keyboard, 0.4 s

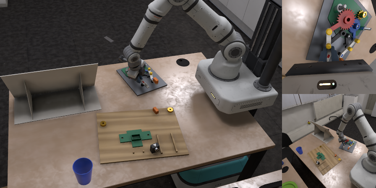R 58 1029 1245, 23 94 27, 46 -34 82, 13. Base. Camera 1076, 4 67 74, 100 -6 0

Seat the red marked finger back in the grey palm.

> d5 r9 w4 k5 e3 j11 x13
